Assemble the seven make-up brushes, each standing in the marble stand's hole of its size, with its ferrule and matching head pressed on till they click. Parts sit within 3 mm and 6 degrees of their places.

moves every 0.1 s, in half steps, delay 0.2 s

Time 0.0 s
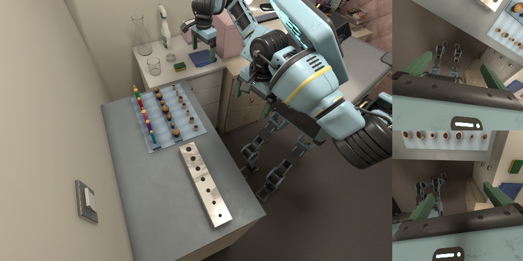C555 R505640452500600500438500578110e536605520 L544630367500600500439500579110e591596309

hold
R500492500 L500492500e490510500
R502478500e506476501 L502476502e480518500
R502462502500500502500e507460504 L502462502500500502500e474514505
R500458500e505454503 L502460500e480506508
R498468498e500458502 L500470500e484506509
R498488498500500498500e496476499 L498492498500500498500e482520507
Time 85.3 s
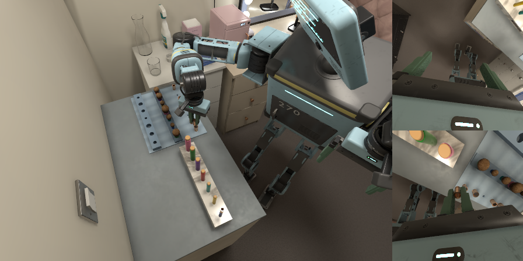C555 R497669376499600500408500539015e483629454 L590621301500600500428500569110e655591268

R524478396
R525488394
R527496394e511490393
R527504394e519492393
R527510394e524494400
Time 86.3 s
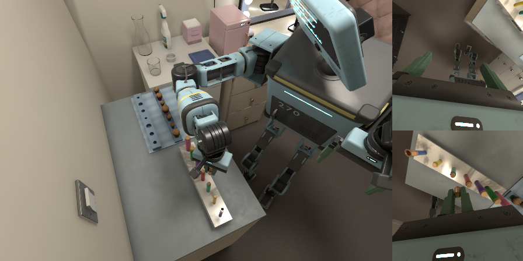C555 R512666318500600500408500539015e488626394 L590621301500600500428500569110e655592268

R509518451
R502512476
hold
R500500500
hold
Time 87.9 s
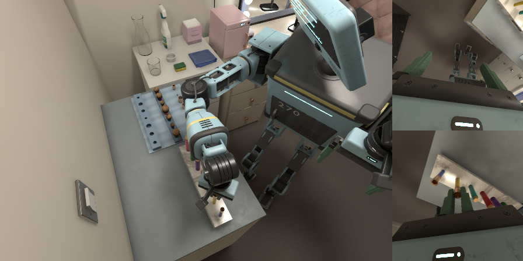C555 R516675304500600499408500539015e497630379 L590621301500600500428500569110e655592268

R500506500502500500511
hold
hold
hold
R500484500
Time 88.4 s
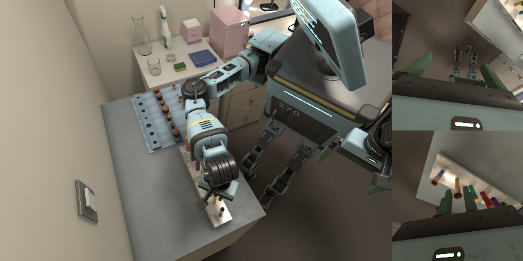C555 R516676304500600500408500539026e497631378 L590621301500600500428500569110e655592268

R500458500e500472502
R500454500498500500482
R500476502
hold
hold
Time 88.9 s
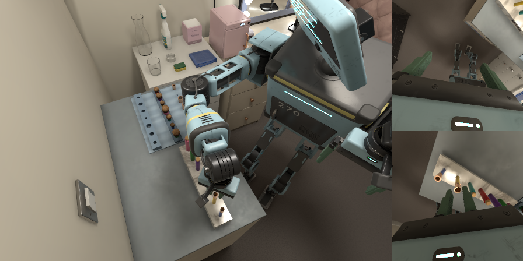C555 R516669304500600499408500539016e497626378 L590621301500600500428500569110e655592268

R500506498
R500516500
R500524500
R498528500
R500534500502500500500
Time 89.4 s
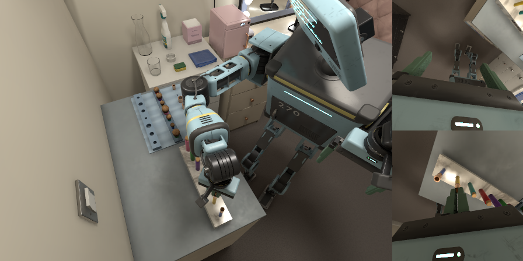C555 R516671304500600499408500539005e497627379 L590621301500600500428500569110e655592268

R498544502
R498548502
hold
R496550502
hold
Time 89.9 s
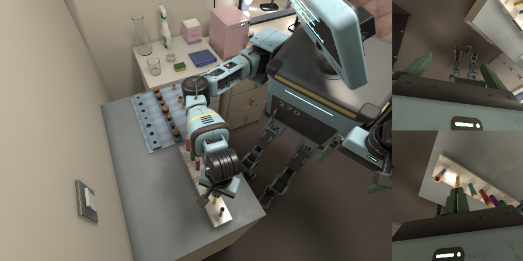C555 R516672304499600498408500539005e497628379 L590621301500600500428500569110e655592268

R496504496500500500500 L494502495
hold
hold
hold
hold
hold
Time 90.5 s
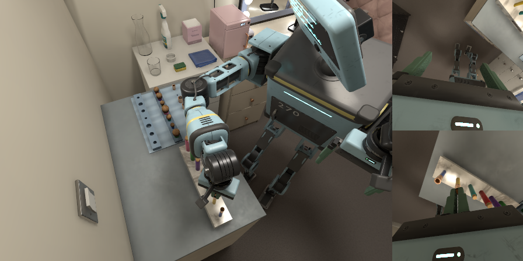C555 R516671303499600498408500539005e497628378 L589622300500600500428500569110e655592268

hold
R498490502
R497474508
R491466533
R482472564
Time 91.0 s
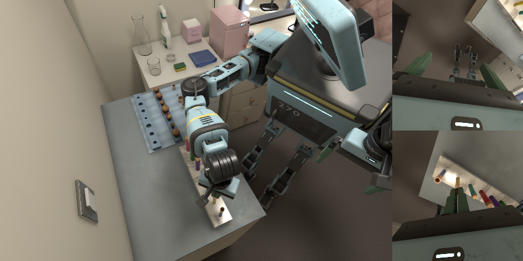C555 R516671303499600498408500539005e497628379 L590622301500600500428500569110e655592268

R471484588
R468494599e453500590
R467500605e456502600
R469500605e461504605
R469502607502500498500
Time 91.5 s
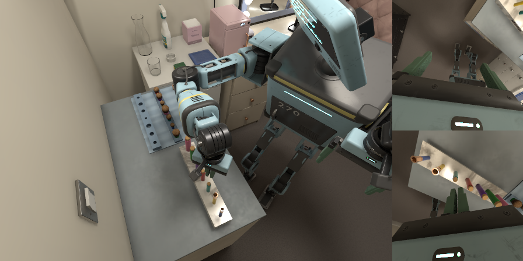C555 R510665321499600498408500539005e487626395 L590622301500600500428500569110e655592268

R467500605
R467500607
R467502607
R467502607
R467502605
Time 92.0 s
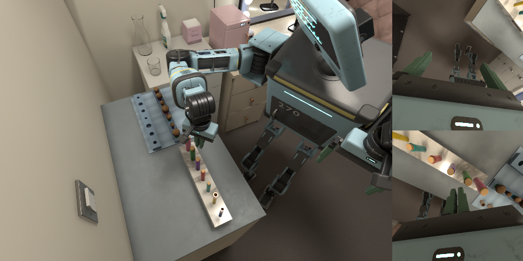C555 R501665350499600498408500539005e480628424 L590622301500600500428500569110e655592268

R468506603e519498614
R467510605500500500528e531494618
R467516605
R468520603502500500500
R470526604
